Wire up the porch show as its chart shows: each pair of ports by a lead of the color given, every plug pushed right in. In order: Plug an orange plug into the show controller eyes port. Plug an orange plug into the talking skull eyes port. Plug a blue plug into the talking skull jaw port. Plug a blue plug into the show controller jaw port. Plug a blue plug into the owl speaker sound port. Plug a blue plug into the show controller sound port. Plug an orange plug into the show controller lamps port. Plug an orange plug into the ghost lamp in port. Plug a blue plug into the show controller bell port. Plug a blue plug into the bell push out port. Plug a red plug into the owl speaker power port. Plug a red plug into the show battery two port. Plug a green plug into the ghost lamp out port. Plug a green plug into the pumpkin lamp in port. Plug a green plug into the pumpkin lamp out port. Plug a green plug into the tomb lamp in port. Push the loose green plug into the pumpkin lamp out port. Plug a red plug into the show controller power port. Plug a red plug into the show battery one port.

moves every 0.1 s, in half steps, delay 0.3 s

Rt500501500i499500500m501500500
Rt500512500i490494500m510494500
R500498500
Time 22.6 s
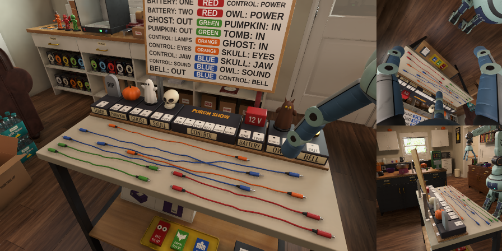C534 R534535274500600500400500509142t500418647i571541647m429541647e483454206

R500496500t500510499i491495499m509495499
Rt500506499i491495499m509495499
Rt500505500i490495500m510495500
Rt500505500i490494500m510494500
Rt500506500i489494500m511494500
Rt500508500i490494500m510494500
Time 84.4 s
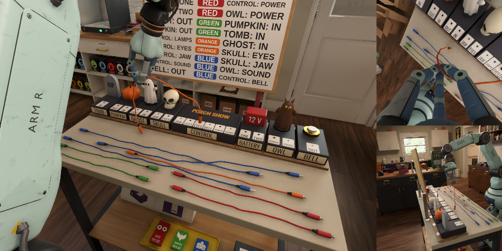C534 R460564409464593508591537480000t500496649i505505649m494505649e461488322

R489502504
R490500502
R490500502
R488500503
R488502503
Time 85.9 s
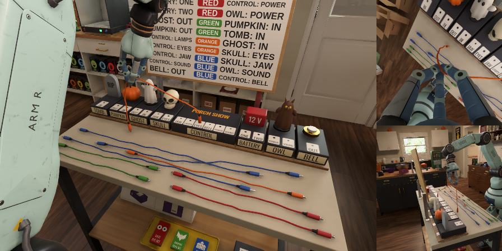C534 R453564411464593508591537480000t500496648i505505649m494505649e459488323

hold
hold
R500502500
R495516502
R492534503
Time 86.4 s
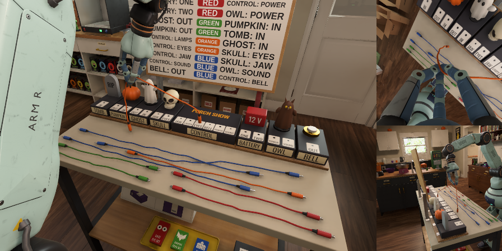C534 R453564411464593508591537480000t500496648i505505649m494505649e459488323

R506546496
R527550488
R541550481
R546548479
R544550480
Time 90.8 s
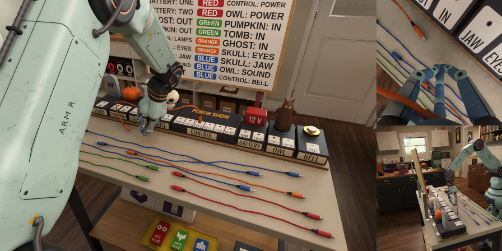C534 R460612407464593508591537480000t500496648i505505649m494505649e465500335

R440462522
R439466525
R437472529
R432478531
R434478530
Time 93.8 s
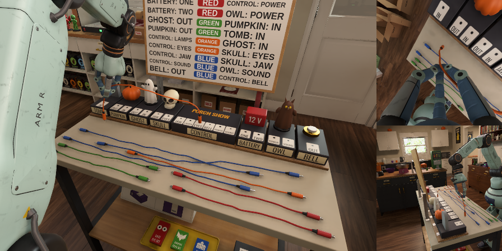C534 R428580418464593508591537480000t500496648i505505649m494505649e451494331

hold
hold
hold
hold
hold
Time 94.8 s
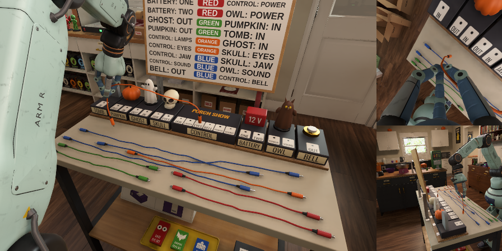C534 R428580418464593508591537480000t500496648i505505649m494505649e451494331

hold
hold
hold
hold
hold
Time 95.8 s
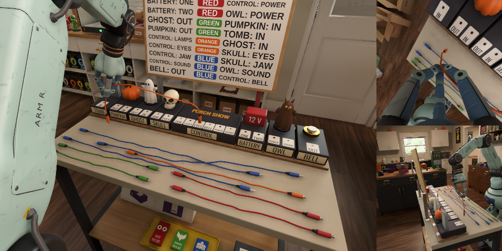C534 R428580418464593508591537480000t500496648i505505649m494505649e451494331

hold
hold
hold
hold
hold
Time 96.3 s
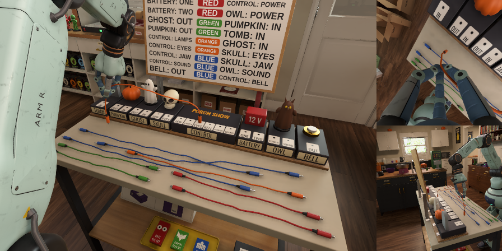C534 R428580418464593508591537480000t500496648i505505649m494505649e451494331

hold
hold
hold
hold
hold
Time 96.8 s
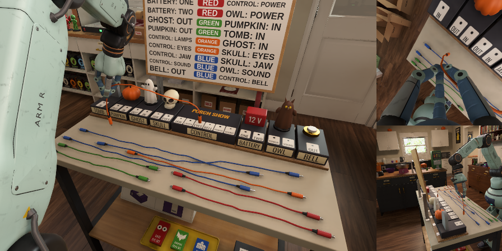C534 R428580418464593508591537480000t500496648i505505649m494505649e451494331

hold
hold
hold
hold
hold
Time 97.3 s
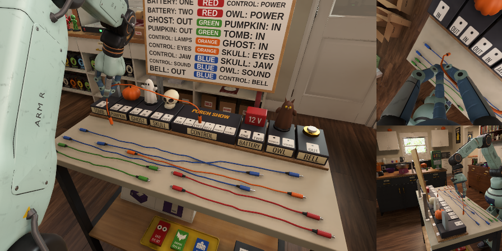C534 R428580418464593508591537480000t500496648i505505649m494505649e451494331

hold
hold
hold
hold
hold
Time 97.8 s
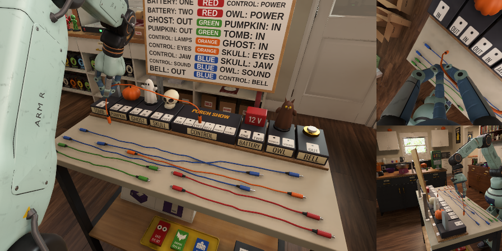C534 R428580418464593508591537480000t500496648i505505649m494505649e451494331

hold
hold
hold
hold
hold
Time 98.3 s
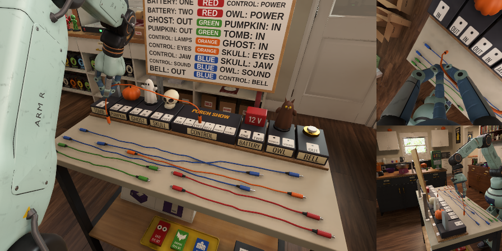C534 R428580418464593508591537480000t500496648i505505649m494505649e451494331

hold
hold
hold
hold
hold
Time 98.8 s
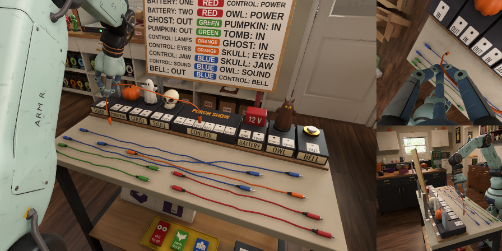C534 R428580418464593508591537480000t500496648i505505649m494505649e451494331

hold
R490512507
R481524513
R477530518
R475530517
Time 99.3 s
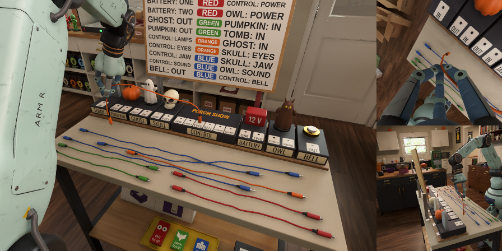C534 R428580419464593508591537480000t500496648i505505649m494505649e451494331

R475528517
R473528517
R476532514
R485534509
R498538504
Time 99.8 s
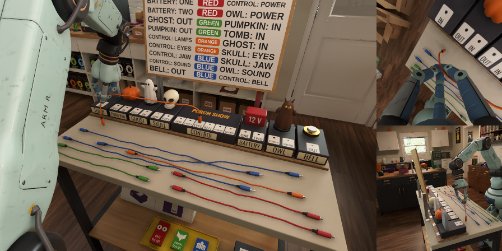C534 R421588423464593508591537480000t500496648i505505649m494505649e448499337

R508538497
R517536492
R523536488
R525534489
R522534490
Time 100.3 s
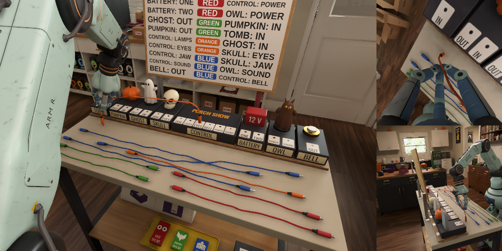C534 R420598425464593508591537480000t500496648i505505649m494505649e447503341

R522534490
R523534488
R522532490
R519528491
R513518495
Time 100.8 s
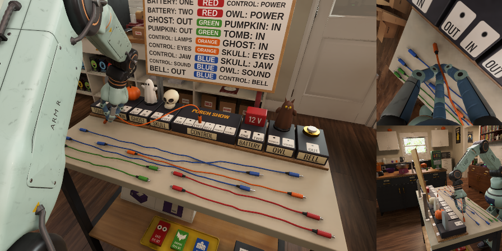C534 R426608421464593508591537480000t500496648i505505649m494505649e450505342

hold
hold
hold
hold
hold
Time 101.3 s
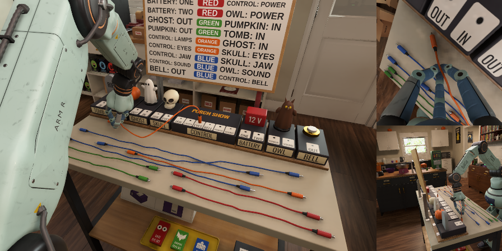C534 R429613420464593508591537480000t500496648i505505649m494505649e452506343

hold
hold
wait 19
R502504495503510508500
R507506488506522516500
R512506488505526518500
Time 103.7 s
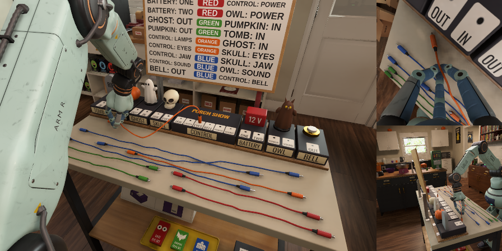C534 R429613420464593508591537480000t500496648i505505649m494505649e451506343

R512506488506526516500
R510508487508524517500
R510508487508524517500
R508508486508524517500
R507508488506524516500t500515491m518488488
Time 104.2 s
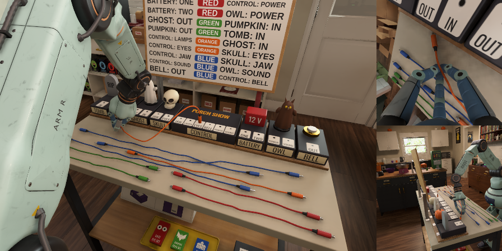C534 R431614417455586522579550465000t500496648i505505649m494505649e455503340

R505504493504514511500t500508494i488491491m511492491
Rt500494498i501499496m499499496
Rt500486500i510504497m491505498
R500500500t500488499i510505498m490506499
hold
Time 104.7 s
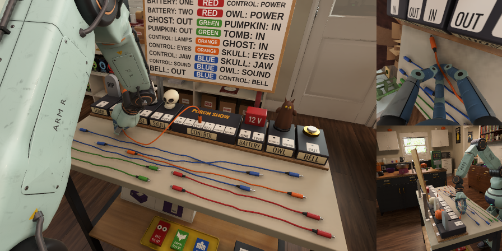C534 R433616415449579535565562456000t500494648i506504649m494504648e458501337

Ri505503501
Ri502501501
hold
R500494500
R500488500
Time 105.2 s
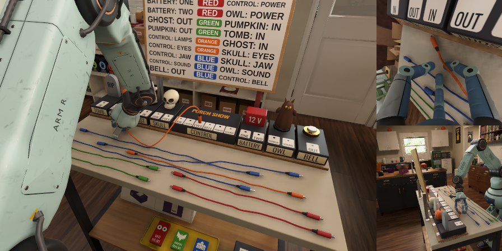C534 R433616415449579535565562456021t500481647i516509646m484510646e458501337

R500480500
R500478500
R500484500
hold
R500500500
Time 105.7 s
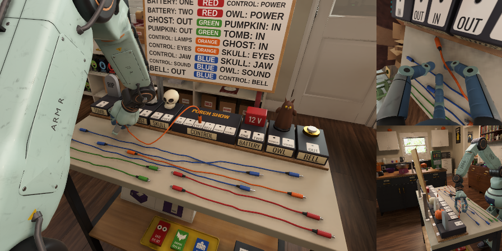C534 R433612415449579535565562456022t500481646i516510647m483510646e458499336

hold
hold
hold
hold
R498502504503514503500
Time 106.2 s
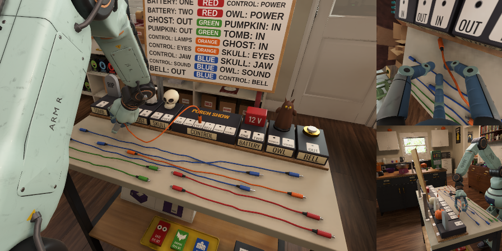C534 R433611415449579535565562456022t500481646i516510647m483510646e458498335

R499502508506526507500
R500502511507530505500
R500504511507530505500
R500504509507530505500
R500504509508532506500
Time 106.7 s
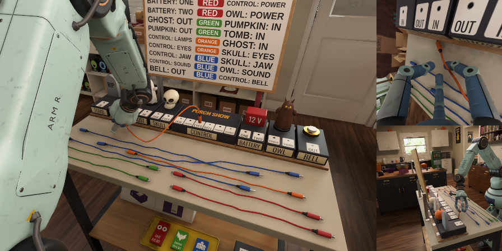C534 R433611417452576543557565450022t500481646i516510647m483510646e457497334

R500502511508532508500
R500502511506528507500
R499502506503518503500
hold
hold
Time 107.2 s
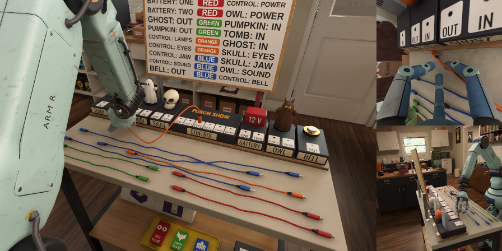C534 R433612420462570560537571440022t500481646i516510647m483510646e455496333

hold
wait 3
R499500497t500505500i495497500m504498500
R498500495
R499500493t500505500i495497500m504498500
R498500495t500505500i495497499m504497500
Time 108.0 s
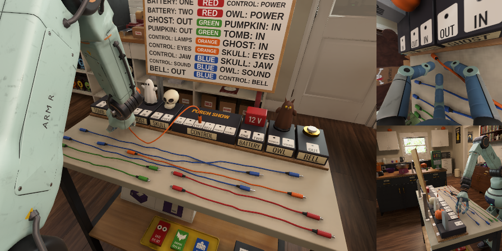C534 R433612420465570563534572439022t500481646i516510647m483510646e454496333

R499500497t500505500i495497499m504497500
R499498497t500505500i495497500m504497500
R497488492499494497500t500505500m504497500
R495480487498486495500t500506500i496497500m505498500
R494476489494476489500t500506499i495496499m505498500
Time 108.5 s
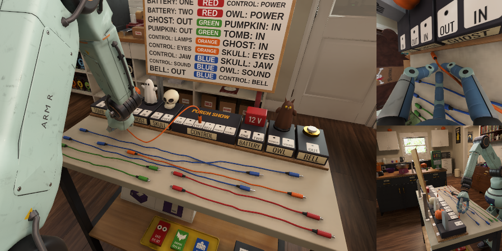C534 R433612419465570563533572439007t500489647i509505646m489506647e454496333

R492478494492464483500t500508499i494496499m505497500
R487484499490460483500i493495498m506496499
R481490503490458483500t500505498i495496498
R480496506491458481500t500510495i489492494m510494494
R479500508489458480500t500515492i484489490m516491490
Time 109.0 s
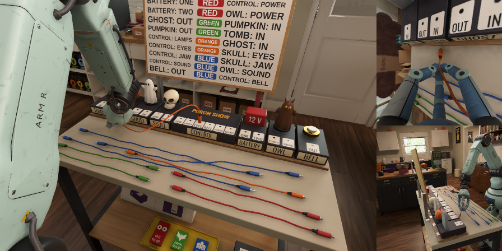C534 R431608416460575553550566444000t500493649i507505649m493504648e454493329

R478502510488458482500t500518490i481487486m519489487
R478504510490460483500i481488487
R478506510491460481500
R478508510491460481500t500516491
R481510509490458483500
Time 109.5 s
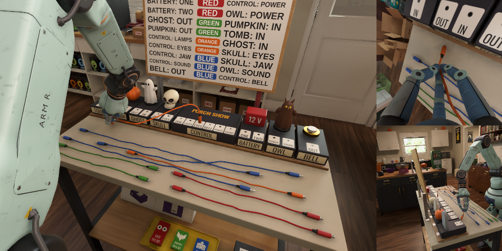C534 R425607418458586529578551464000t500495649i505505649m494504649e452496334

R483514508490460483500
R484520506492466483500
R487526505493472486500
R488530503496482494500
R491530500
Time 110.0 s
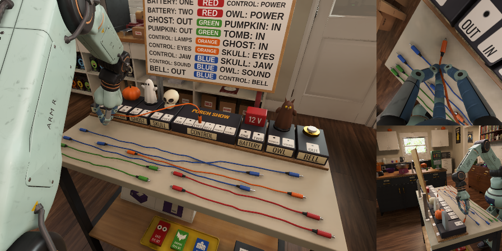C534 R420609420467594506594533494000t500495649i505505649m494504649e447505342

R496518500500500500500
hold
hold
hold
hold
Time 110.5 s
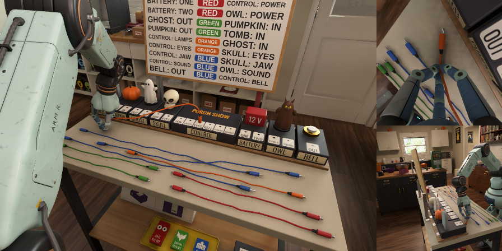C534 R418616420472596498596528506000t500495649i505505649m494504649e443512347

hold
hold
hold
R498504495
R498508490i482488487m518489488
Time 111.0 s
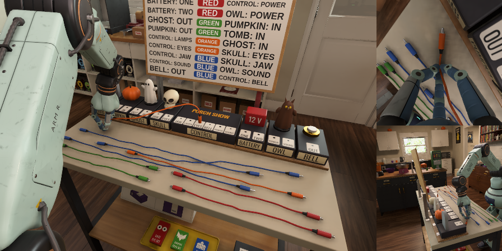C534 R418616420472596498596528506000t500495649i505505649m494504649e443512347

Rt500509494i489492491m511493491
Rt500494498i503500496m498501496
Rt500488498i512505498m489506498
Rt500485499i513506499m489507500
hold
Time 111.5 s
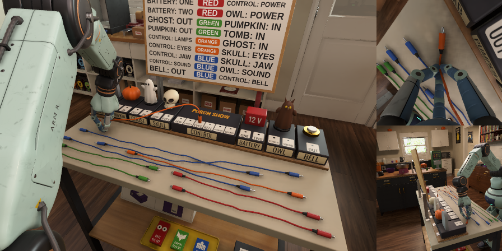C534 R417617419472596498596528506000t500494648i505505649m494504648e443511347

Rt500495500
Rt500499500m497502500
Rt500499500m497502500
R500500500i502501500m497502500
R500496500t500501500i501501500m499501500
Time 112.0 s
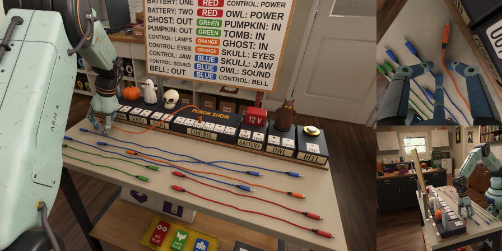C534 R417617419472596498596528506025t500479646i518510646m483510646e443511347

R503484499500502500500t500504499i496498499m505497499
R504474500500506504500t500508497i490495496m510494496
R508476501501518512500t500510496i486492494m514492494
R510484502503530519500t500499501i501500501m499500501
R510488507503534523500t500500501i500500501m500500501
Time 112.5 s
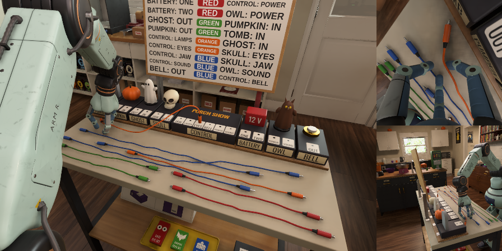C534 R417615419472596498596528505026t500480646i518511646m482511646e443510346

R509488508503534523500t500495503i507504504m492504504
R511488509505534524500
R509492508503532523500t500497501
R507494505502520514500
hold
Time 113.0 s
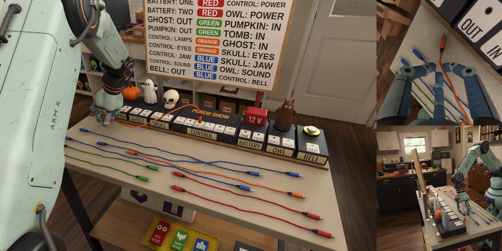C534 R419610420458590510588543482014t500484646i513507645m488507645e449506342

hold
hold
hold
hold
hold
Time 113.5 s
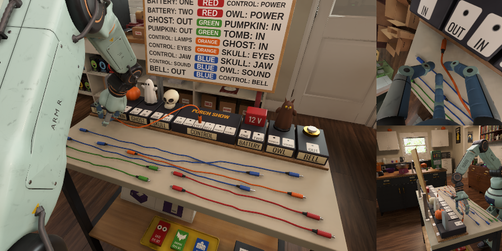C534 R420609422450585519579553470022t500481647i516509647m484509646e451504341

hold
R499500497t500505500i496498500m504498500
R498500495
R496500494t500505500i496497500m505498500
R496500494t500505500i495497500m505498500
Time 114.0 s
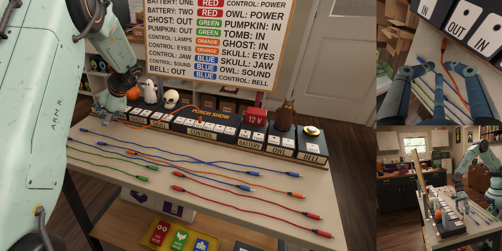C534 R420609422450585519579553471022t500481647i516509647m484509647e451504341

Rt500505500m504498500
R498500499499498497500t500505500i495497500m505497500
R494500499500486491500t500505500i495497500m505497500
R488500497501472483500t500505500i495497500m505497500
R486500496502464477500t500506499i494496499m505497499
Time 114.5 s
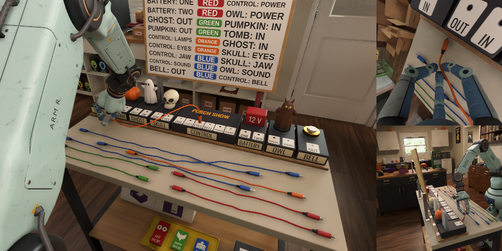C534 R420609420450585519580553471007t500489647i510506647m490506647e451503340

R484502497500464476500t500507499i493496499m506496499
R486508498500464476500i494496498
R487510499500464476500t500508496i490494494m509494495
R488512501502464477500t500514492i483490489m516491490
R490512502502464477500t500516491i480488487m519489487
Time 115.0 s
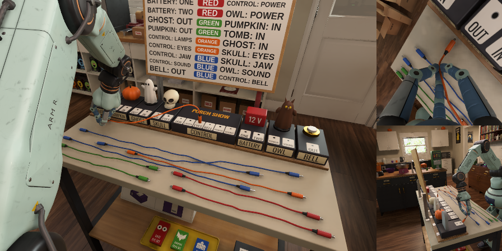C534 R417610419461592508592539492000t500493648i507505649m493504648e447505342

R491514500500466476500
R491514500501468478500
R491518500500476485500
R491520500500486491500
R496514500500494496500
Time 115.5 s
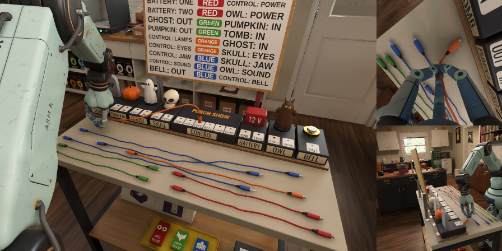C534 R415613419482598498595518525000t500494648i506504649m494504649e440510346

hold
hold
hold
hold
hold
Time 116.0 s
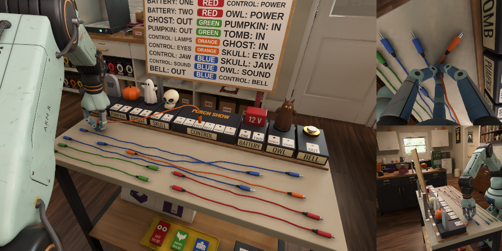C534 R414617419490599496593510536000t500494648i505504649m494504649e436513347

hold
R500502496516500494500
R500504491531502490500m518489488
R498502486536502487500t500508494i488492491m511493491
R498500484539502486500t500503496i495496495m505497495
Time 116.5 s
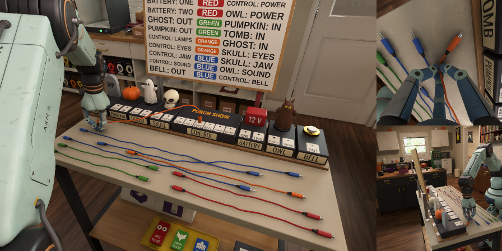C534 R414617419490599496593510536000t500494648i505504649m494504649e436513347

R497500488537502486500t500487499i511506498m489506499
R497496492534500487500t500485499i513508498m488507499
R497494497520500494500t500485500i513508499
R498490499507500499500t500496500i505503500m496502500
R501480503m498501500
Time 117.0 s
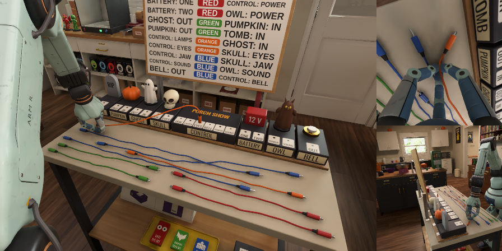C534 R414617417503596528593487534002t500491646i508504647m493504647e434501337

R502472501t500501500i500500501m500501500
R505462498t500503499i496498499m505497498
R509456495t500502500i499499500m501500500
R508472497t500504499i496497498m504498498
Rt500499501i501500501m498501501
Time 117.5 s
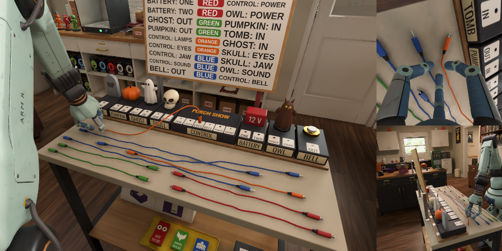C534 R413613417505593537592481533025t500479646i518511646m483510646e434497334

Rt500499501i501500501
R500500500
hold
hold
hold
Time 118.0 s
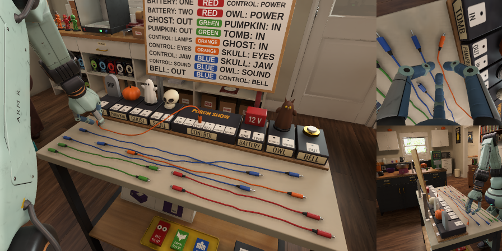C534 R415607417505593537592481533021t500481647i516509646m485509646e436494330

R499482502499506508500
R501464503496514518500
R504462502494520528500
R504466502495524537500
R503470503495526541500
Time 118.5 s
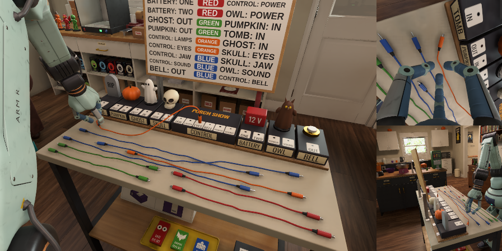C534 R414604417503593536594486530022t500481647i517509647m484509646e436493330

R502470505497526542500
R499472506499526543500
R498474510499528541500
R496486518499528541500
R494500524499530541500
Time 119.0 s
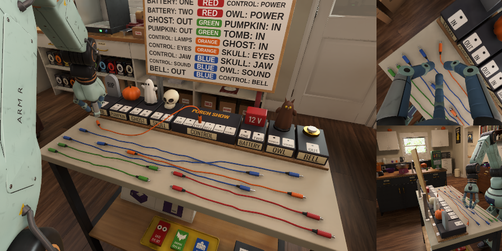C534 R414595417478591535597521507022t500481647i517509647m484509646e443490326

R494516519497532540500
R497528512496532538500
R499534508495534535500
R498536505494538533500
R499536502493540530500
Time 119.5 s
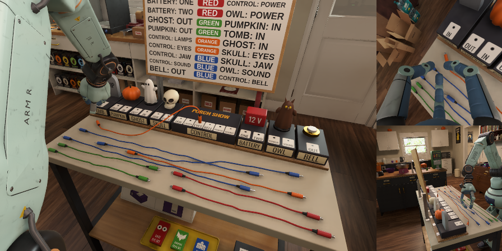C534 R412594422457579544581555481022t500481647i517509647m484509646e447491327

R500538500495542526500
R498540499494544524500
R498540499494542519500
R500538500495530511500
R500534500498516504500
